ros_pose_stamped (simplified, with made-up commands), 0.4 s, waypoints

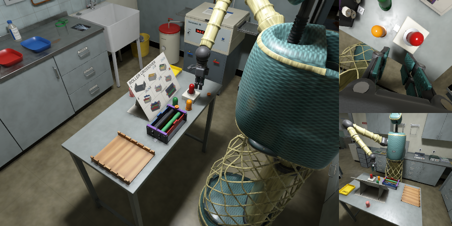R 470 -261 164, 0 1 -100, 11 -99 -1, 39. Base. Camera 134 951 1105, 30 -65 -70, -91 -42 0
pose: {position: {x: 0.4705, y: -0.2614, z: 0.1636}, orientation: {x: -0.999, y: -0.054, z: -0.002, w: 0.003}}
gripper: {position: 0.0388}
base: {forward: 0.0000, left: 0.0000, turn_left: 0.000}

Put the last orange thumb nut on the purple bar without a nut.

pose: {position: {x: 0.4449, y: -0.3239, z: 0.1304}, orientation: {x: -0.961, y: -0.278, z: -0.001, w: 0.000}}
gripper: {position: 0.0406}
